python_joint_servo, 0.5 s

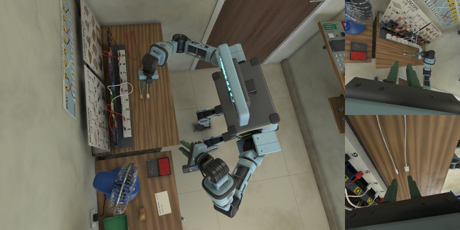R joints 90 46 -42 102 79 -100 -42, 548 -250 98, 14 29 -95, -99 8 -12, 28. L joints 128 45 -39 101 106 -97 -121, 477 186 429, 36 -63 -69, -25 -78 58, 22. Torso joints 356. Base. Camera 669 303 1436, -17 -25 -95, -97 22 11
right.servo_j([1.574, 0.799, -0.732, 1.775, 1.384, -1.747, -0.728])
right.gripper.move(0.028)
left.servo_j([2.227, 0.784, -0.678, 1.764, 1.854, -1.687, -2.107])
left.gripper.move(0.022)
torso.move(0.356)
base.move(0.000, 0.000, 0.000)

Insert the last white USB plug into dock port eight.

right.servo_j([1.508, 0.745, -0.788, 1.699, 1.404, -1.686, -0.710])
left.servo_j([2.231, 0.783, -0.677, 1.761, 1.855, -1.688, -2.106])
torso.move(0.355)
